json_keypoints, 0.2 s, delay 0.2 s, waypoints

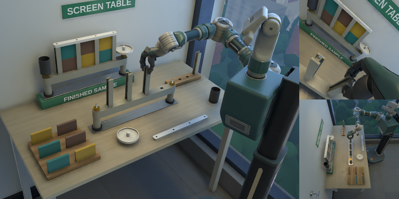R 567 -12 257, 3 1 -100, 97 -24 3, 20, tips 15 28 124, 23 63 125, 7 62 125, -10 43 56, -22 42 51. Base. Camera -256 1100 1073, 47 -66 -58, -78 -62 7
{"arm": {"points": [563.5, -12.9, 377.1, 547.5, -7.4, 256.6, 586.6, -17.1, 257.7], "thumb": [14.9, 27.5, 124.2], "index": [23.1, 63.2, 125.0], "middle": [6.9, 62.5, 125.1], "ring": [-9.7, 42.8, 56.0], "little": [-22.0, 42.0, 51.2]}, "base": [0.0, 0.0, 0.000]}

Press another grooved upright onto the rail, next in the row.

{"arm": {"points": [561.9, -14.2, 359.1, 553.2, -10.5, 238.8, 577.7, -16.5, 239.5], "thumb": [18.8, 65.5, 106.9], "index": [20.3, 44.1, 117.9], "middle": [5.1, 42.0, 115.1], "ring": [-9.9, 42.7, 55.6], "little": [-21.1, 42.0, 50.6]}, "base": [0.0, -0.2, -0.001]}
